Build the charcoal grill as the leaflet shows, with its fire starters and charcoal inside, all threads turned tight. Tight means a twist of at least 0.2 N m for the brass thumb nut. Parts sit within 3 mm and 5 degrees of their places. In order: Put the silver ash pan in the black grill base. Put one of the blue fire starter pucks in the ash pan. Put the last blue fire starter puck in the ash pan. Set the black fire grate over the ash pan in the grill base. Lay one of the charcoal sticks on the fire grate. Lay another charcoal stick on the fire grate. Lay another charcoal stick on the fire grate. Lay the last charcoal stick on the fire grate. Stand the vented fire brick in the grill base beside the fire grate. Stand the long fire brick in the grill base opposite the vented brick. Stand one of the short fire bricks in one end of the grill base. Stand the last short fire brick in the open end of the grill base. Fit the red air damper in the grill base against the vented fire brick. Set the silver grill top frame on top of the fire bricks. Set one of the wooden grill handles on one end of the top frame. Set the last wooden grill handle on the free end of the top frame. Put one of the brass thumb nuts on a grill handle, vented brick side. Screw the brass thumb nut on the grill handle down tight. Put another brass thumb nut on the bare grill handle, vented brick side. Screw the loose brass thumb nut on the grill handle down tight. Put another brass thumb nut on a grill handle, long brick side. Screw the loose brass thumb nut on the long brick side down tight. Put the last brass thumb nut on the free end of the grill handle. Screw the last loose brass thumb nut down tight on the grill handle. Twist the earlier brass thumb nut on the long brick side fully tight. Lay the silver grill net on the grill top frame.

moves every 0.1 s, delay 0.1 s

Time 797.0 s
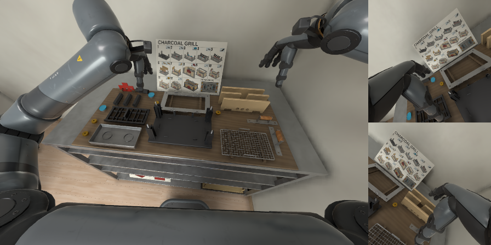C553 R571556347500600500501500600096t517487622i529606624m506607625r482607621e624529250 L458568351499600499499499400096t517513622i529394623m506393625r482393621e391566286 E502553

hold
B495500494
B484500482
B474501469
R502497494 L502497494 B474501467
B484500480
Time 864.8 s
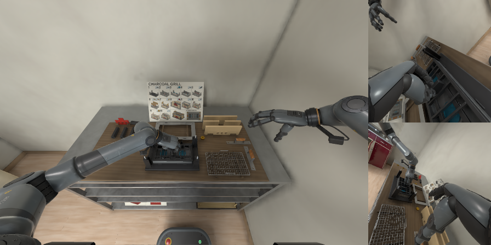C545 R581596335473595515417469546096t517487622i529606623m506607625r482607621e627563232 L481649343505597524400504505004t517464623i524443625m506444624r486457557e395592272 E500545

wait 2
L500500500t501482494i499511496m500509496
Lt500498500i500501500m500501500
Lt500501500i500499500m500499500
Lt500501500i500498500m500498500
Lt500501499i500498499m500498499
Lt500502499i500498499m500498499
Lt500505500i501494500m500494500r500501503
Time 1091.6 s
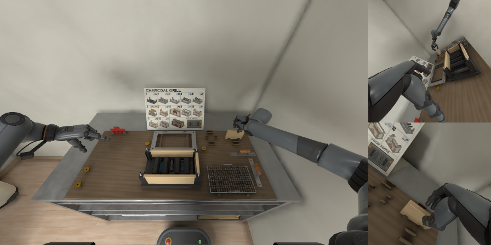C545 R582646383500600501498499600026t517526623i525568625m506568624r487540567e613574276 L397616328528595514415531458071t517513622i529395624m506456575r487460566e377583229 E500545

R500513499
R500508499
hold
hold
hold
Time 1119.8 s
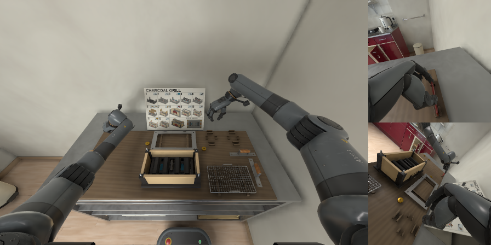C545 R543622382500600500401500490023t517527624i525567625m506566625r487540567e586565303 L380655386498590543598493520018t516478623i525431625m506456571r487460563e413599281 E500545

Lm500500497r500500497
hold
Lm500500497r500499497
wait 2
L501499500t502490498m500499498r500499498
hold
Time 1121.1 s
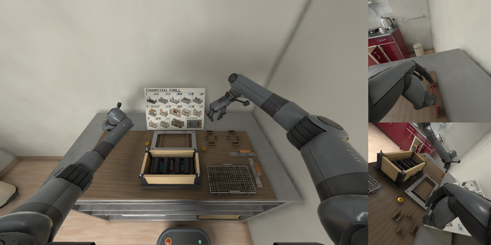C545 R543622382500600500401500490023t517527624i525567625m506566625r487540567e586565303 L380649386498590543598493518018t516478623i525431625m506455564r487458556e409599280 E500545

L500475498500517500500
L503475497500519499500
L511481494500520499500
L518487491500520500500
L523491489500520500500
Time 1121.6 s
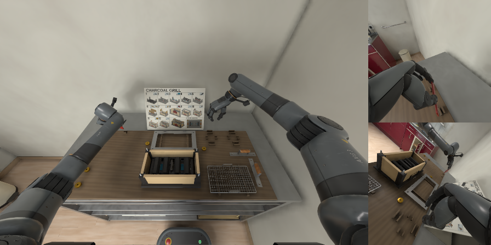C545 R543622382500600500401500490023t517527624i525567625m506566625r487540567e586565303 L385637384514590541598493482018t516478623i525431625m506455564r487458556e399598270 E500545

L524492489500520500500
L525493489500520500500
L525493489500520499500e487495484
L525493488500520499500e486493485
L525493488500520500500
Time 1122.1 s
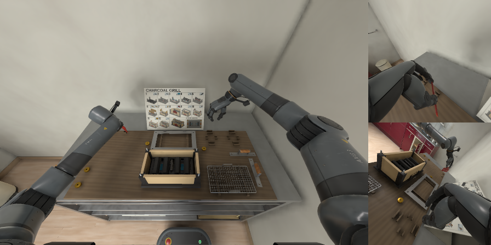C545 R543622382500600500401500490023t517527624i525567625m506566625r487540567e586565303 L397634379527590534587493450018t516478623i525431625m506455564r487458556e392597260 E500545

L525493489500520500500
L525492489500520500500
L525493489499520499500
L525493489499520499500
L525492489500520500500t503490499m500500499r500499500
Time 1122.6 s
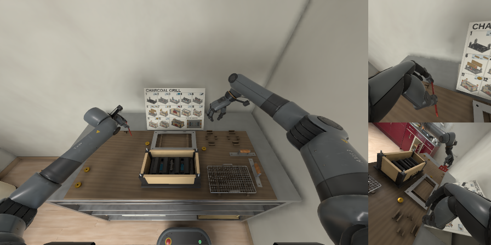C545 R543622382500600500401500490023t517527624i525567625m506566625r487540567e586565303 L411631373537590521562492422018t516478623i525431625m506455564r487458556e387594255 E500545

L525492489500520500500
L525492489500519499500
L526493489500519499500
L526493489500520500500
L526493490499520500500
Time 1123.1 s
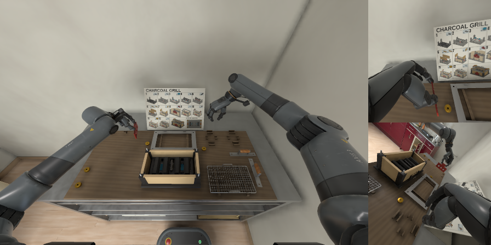C545 R543622382500600500401500490023t517527624i525567625m506566625r487540567e586565303 L425627367543590506530492405018t517478624i525431625m506455563r486457556e384590255 E500545

L526492490499520500500
L526492490500520500500
L526493489500520500500
L526492489500520499500
L526492489500520499500
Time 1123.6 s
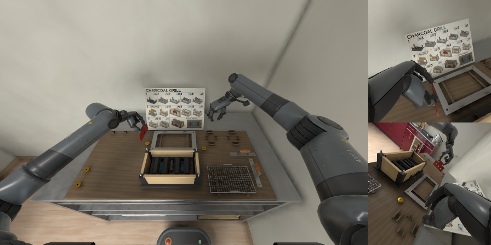C545 R543622382500600500401500490023t517527624i525567625m506566625r487540567e586565303 L439624361541590489493491401018t517478624i525431625m506455563r486457556e384586259 E500545

L526493490500519500500
L527493489499519500500
L527493489499520500500
L527493489500520500500
L527492489500520500500
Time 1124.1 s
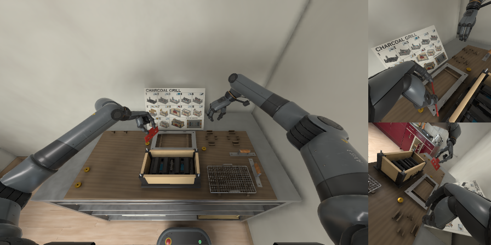C545 R543622382500600500401500490023t517527624i525567625m506566625r487540567e586565303 L454620355535590474458491410018t517478624i525431625m506455563r486457556e387586267 E500545

L527492489500520500500
L527493489500520500500
L527493489499519500500
L527493489499519500500
L525495490500520500500
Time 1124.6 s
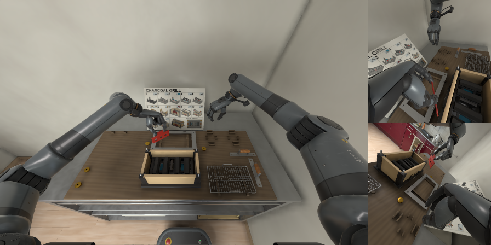C545 R543622382500600500401500490023t517527624i525567625m506566625r487540567e586565303 L468616349523590463428491431018t517478624i525431625m506455563r486457556e394586277 E500545

L523498491500520500500
L520503492500520500500
L517509493500520500500
L513514495500519500500
L509519497499518500500
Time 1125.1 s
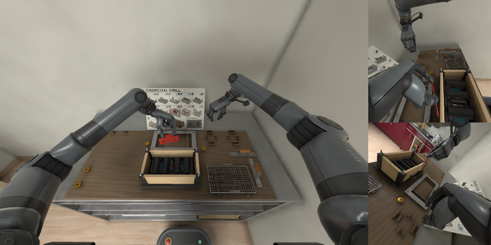C545 R543622382500600500401500490023t517527624i525567625m506566625r487540567e586565303 L478618345508590457408491462018t517478624i525431625m506455563r486457556e404586286 E500545

L505529498499515500500
L502538499500510500500
L500537500
L499529500501501500500
L500516500
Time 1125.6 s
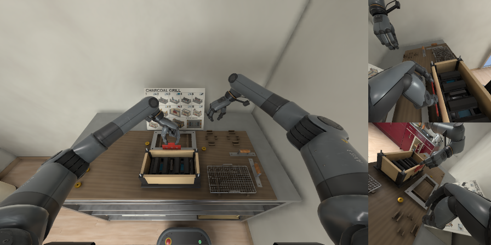C545 R543622382500600500401500490023t517527624i525567625m506566625r487540567e586565303 L480636344500589455402491481018t517478624i525431625m506455563r486457556e411590288 E500545

hold
L500500499
hold
hold
hold
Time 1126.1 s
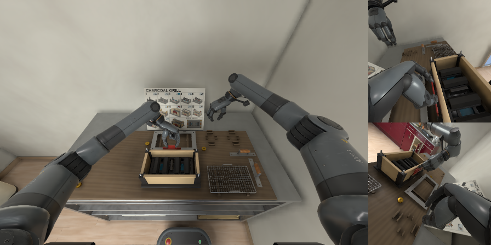C545 R543622382500600500401500490023t517527624i525567625m506566625r487540567e586565303 L480638344500590456402491481018t517478624i525431625m506455563r486457556e411591288 E500545

hold
L500499500
hold
hold
L500500500497500499500
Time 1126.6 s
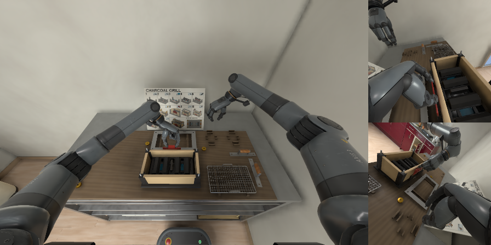C545 R543622382500600500401500490023t517527624i525567625m506566625r487540567e586565303 L480638344500590456402491481018t517478624i525431625m506455563r486457556e411591288 E500545

L500501501495500498500
L501502501494500497500
L501503500495500497500
hold
hold
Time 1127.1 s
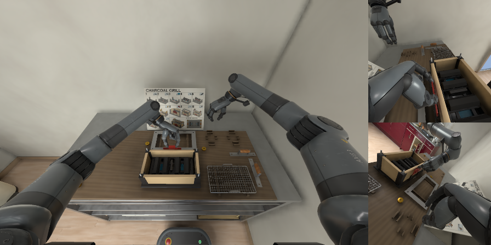C545 R543622382500600500401500490023t517527624i525567625m506566625r487540567e586565303 L480639344504586449402493482018t517478624i525431625m506455563r486457556e413591289 E500545

hold
L500499500
hold
hold
L500500500499500500500t501490498
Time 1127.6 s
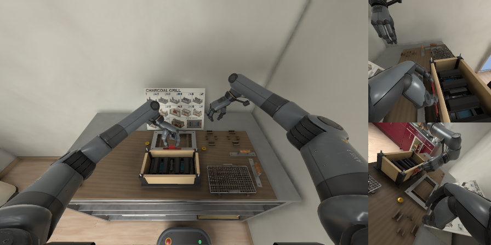C545 R543622382500600500401500490023t517527624i525567625m506566625r487540567e586565303 L480639344504586449402493482018t517478624i525431625m506455563r486457556e413591289 E500545

hold
hold
L501501500499499501500
L501503500498499502500
L501504500
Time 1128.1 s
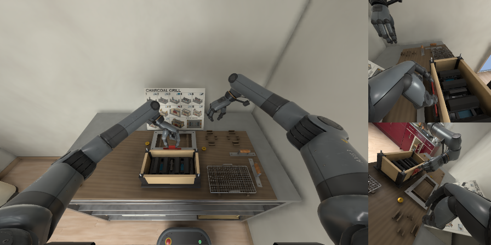C545 R543622382500600500401500490023t517527624i525567625m506566625r487540567e586565303 L480640344504585447402492481018t516478624i525431625m506455563r486457556e414591290 E500545

L500504500
L500504500
L500503499
L500502499
hold
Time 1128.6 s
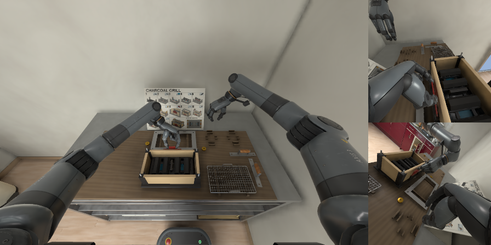C545 R543622382500600500401500490023t517527624i525567625m506566625r487540567e586565303 L481642344503584446402491481018t516478624i525432625m506455563r486457556e415592290 E500545

hold
hold
hold
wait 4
L500507500
L500514500
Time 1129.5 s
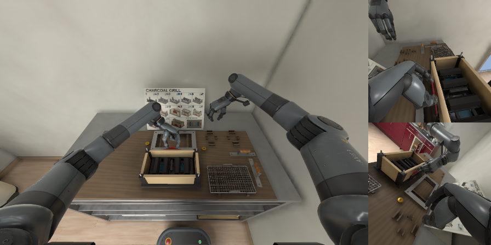C545 R543622382500600500401500490023t517527624i525567625m506566625r487540567e586565303 L480643344503584447402491481018t516478624i525432625m506455563r486457556e415592290 E500545

L500515499
L500511500e503500503
L500507500
L499505500500500500500
hold
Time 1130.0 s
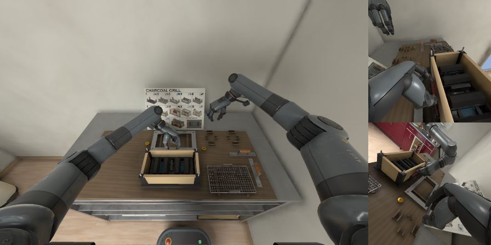C545 R543622382500600500401500490023t517527624i525567625m506566625r487540567e586565303 L480649344503584446402491481018t517478624i525431625m506455563r486457556e417593290 E500545

L500501501
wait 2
L500500500t501493499i499508498
Lt501497500i500503500
Lt500501500i500499500
Lt500501500i500499500
Lt500502500i500498500
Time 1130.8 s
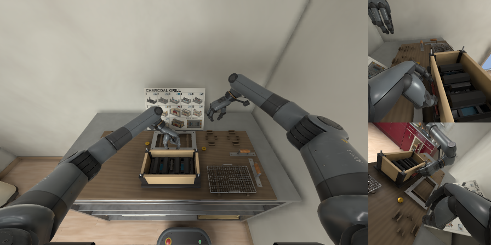C545 R543622382500600500401500490023t517527624i525567625m506566625r487540567e586565303 L480649344503584446402491481021t517480624i526430625m506455563r486457556e417593290 E500545

Lt500502500i500498500
Lt500505500i501494500m500500502r500501502
Lt500503500m500501506r500501505
Lt500501500i500497500m500502507r500503506
Lm500501507r500502506
Lm500500506r500501505
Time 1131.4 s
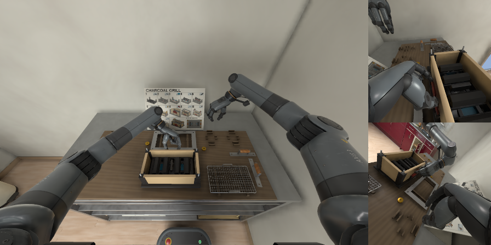C545 R543622382500600500401500490023t517527624i525567625m506566625r487540567e586565303 L480649344503584446402491481026t517483624i526424625m506457571r487460562e417593290 E500545

L500500500r500500504
hold
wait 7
L500498500
L500490500
L500480500
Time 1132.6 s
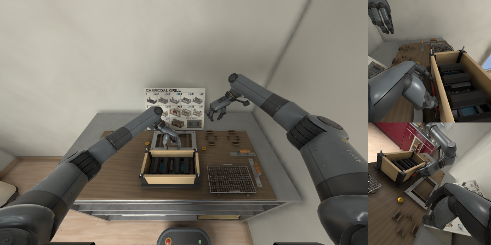C545 R543622382500600500401500490023t517527624i525567625m506566625r487540567e586565303 L480648344503584446402491481026t517483624i526424625m506456574r487460566e416593290 E500545

L500472499
L500470499
L500480500
hold
hold
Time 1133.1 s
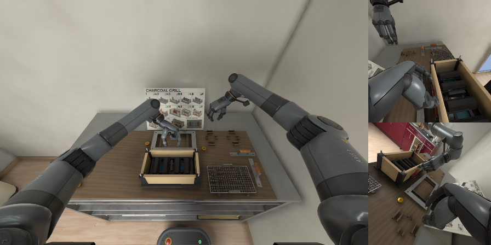C545 R543622382500600500401500490023t517527624i525567625m506566625r487540567e586565303 L480636344503584446402491481026t517483624i526424625m506456574r487460566e414590291 E500545

L500500500
hold
Lt500503500i500496500
Lt500512501i501486501
Lt500522500i502476500
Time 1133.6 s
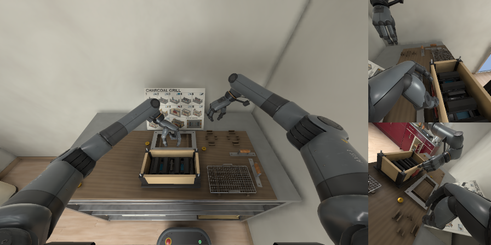C545 R543622382500600500401500490023t517527624i525567625m506566625r487540567e586565303 L480636344503584446402491481032t517487624i527419626m506456574r487460566e414590290 E500545

Lt500525498i502477498
Lt500519497i501485497
hold
hold
hold
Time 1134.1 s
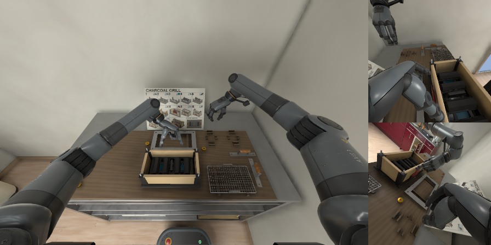C545 R543622382500600500401500490023t517527624i525567625m506566625r487540567e586565303 L480636344503584446402491481069t517513622i529398625m506456574r487460566e414590290 E500545

hold
Rt500495501i501506502m500497498 Li500497499
Rt500484502i502518503m500485486
Rt500470500i503530501m500477468
Rt500467497i503531497m500482458
Rt500475496m500493467
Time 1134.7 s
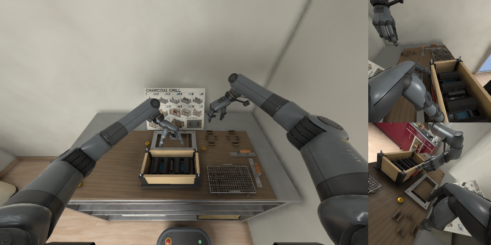C545 R543622382500600500401500490053t517501625i528596627m506544593r487540567e586565303 L480636344503584446402491481071t517513622i529395624m506456574r487460566e414590290 E500545

Ri501509497
Rm500501494
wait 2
Rm500500499
hold
R498497499500501500500t500510502i500498500 L499495500502500500500
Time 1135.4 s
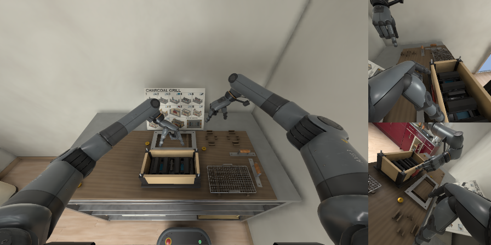C545 R543622382500600500401500490068t516488622i529601625m506544575r487540567e586565303 L480636344503584446402491481071t517513622i529395624m506456574r487460566e414590290 E500545

R493489497500504500500t500516501i499492500 L498484501506500500500
R486491493500506500500t500517497i499491500 L493480506511500501500t500496501i499504501
R478511488500507500500t500512493i499493499 L484489515515501501500t500490502i499510501
R472533486500507500500t501511486i500493493 L476504523516501500500t500489502i499511501
R470542486500506501500t501511487i500491488e502518494 L472516530517500500500t500488500i499509499
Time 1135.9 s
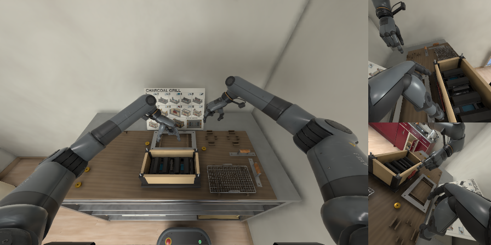C545 R534626378500600500400500500040t517509616i527588624m506544575r487540567e590568301 L474632351501594465402494480057t517505624i528406626m506456574r487460566e408588289 E500545

R470543487500506501500t500504493i499489484e500517494 L470524533517500501500t500489495i499509494
R471543487501506500500t500503496i500491489e497518495 L469526533516500501500t500489491i499510489
R471542485501506500500t500503499i500498501r500500499e495519496 L470526532516500500500t500488485i499512485
R471541485501506500500t500500499i500502500r500500499e492519497 L470525532517500500500t500489488i499509489
R475538487500506501500t500503500i500496498e491518497 L470526531517501501500t500498499i500501500
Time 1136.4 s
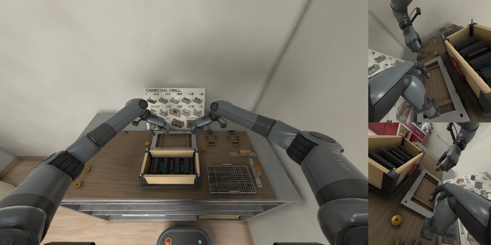C545 R518649370500600500401500511028t518517608i527578613m506544575r487540566e588577298 L457645369500600494402499479029t517485610i527423610m506456574r487460566e407589287 E500545

R481532491500505501500t500509498i499487493m500500498r500500498 L470526532517501501500t500501500i500499499
R490524495501503500500t500501500i500501499m500499500r500500501 L474527528516500501500t500500499i500498500
R496512498i500503500m500500501r500500501 L484527517513500501500t500498498i500502498
R500503499m500500501 L493522507509500501500t501496499i500504499m500500497r500500497
Ri500501500 L498512502t501495499i500506498
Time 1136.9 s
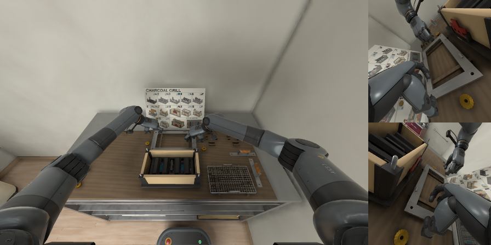C545 R513660368499600501401499516025t517518608i527575609m506544575r487540567e585582297 L446659381499598518402502480027t517484610i527424610m506456574r487460566e410593286 E500545

L500502500502500500500t500499498i500501499m500500501r500500501
Lt500500498i500500499r500500502
Li500498500
Lr500500501
hold
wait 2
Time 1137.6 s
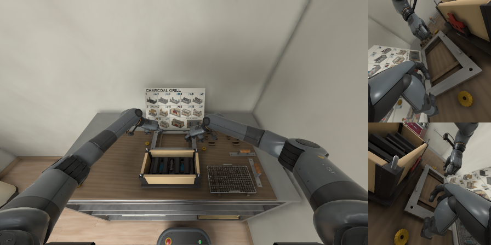C545 R513659368499600501401499516025t517518608i527575609m506544575r487540567e585582297 L446660381499598520402502480025t518482608i527425609m506456575r487460567e410593285 E500545

hold
L500500500
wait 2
R500507501500501500500 L501508500
R499515501 L500516501500500499500
R499519500 L500519501
R500517501 L500517501
R500512500 L501513500
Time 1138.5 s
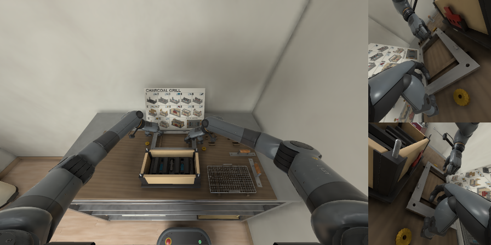C545 R513666368499600501401499517025t517518608i527575609m506544575r487540567e582586297 L446667381500598520402504480025t518482608i527425609m506456575r487460567e414595286 E500545

R500507499500500501500 L500507500
R500503499 L500502499
L500501499
Ri500500501
Rt500503500i500498501 Lt500497500i500503500
Rt500505500i500496501 Lt500495500i500505500
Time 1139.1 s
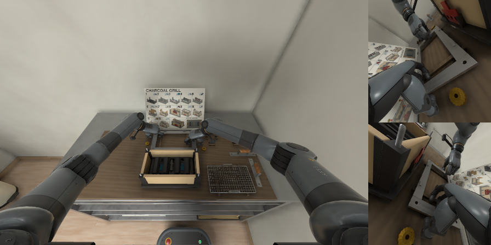C545 R513668368498600501401498517025t517518608i527575609m506544575r487540567e581587297 L446669381500598520402504480025t518482608i527425609m506456575r487460567e415595287 E500545

Ri500495500
R501501500500500499500t500503500i500495500 Li500505500
Rt500502500i500495500 Lt500498500i500505500
Ri500495500 Li500505500
Rt500502500i500495500 Lt500498500i500505500
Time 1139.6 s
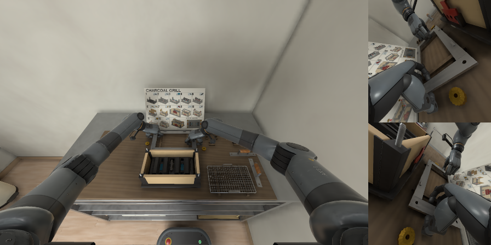C545 R513668368499600501401499517016t518523608i526568609m506544575r487540567e581587297 L446669381499598520402503480016t518477608i526432609m506456575r487460567e415595287 E500545

Rt500503500i500495500 Lt500497500i500505500
Rt500504500i500499500 Lt500496500i500500499
Rt500504498i500495497m500500499r500500499 Lt500496498i500505497m500500499r500500499
Rt501509496i499490495m500500497r500500497 Lt501491497i499510495m500500497r500500497
Rt502514494i499486492 Lt502487495i499515493
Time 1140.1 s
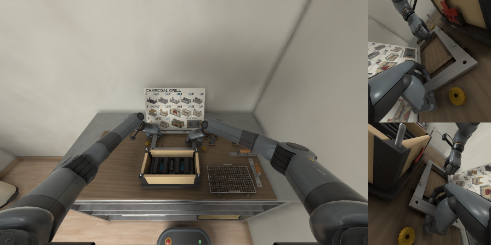C545 R513668368499600501401499517012t517526607i526565608m506544574r487540565e581587297 L446669381499598520402503480012t517474607i526435608m506456574r487460566e415595287 E500545

Ri499486493m500500497r500500497 Lt501487495m500500497r500500497
Rt502514495i499485493m500500497r500500497 Lt502485494i499515493m500500497r500500497
Rm500500497r500500497 Lt502485495m500500497r500500497
Rm500500497r500500497 Lm500500497r500500497
Rm500500497r500500497 Lm500500497r500500497
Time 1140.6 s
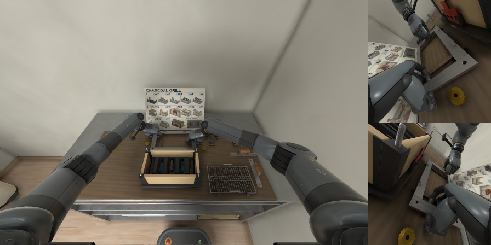C545 R513668368499600501401499517011t517527607i526564609m506544568r487540560e581587297 L446669381500598520402504480011t517473608i525436609m506456568r487460560e415595287 E500545

R500498500 L500498500
R500489500m500500497r500501498 L500488500m500500497r500499498
R500477500 L500477500
R500467500 L500467499e482491496
R500463499m500501498r500501499e514482502 L500463498m500499498r500499499
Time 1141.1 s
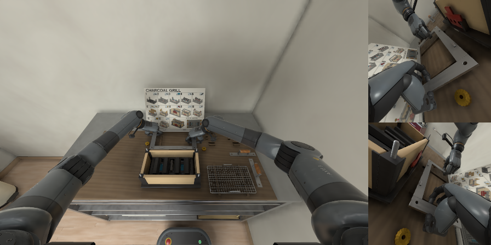C545 R513658368499600501402499517011t517527607i526564609m506544565r487541558e585583297 L446659381499598520402503480011t517473608i525436609m506456565r487459558e410593285 E500545

R500461499e513480503 L500461499
R500462500 L500462500
R500462500 L500462500t503485494r500499499
R500461498 L500462497
R500460488 L500460487
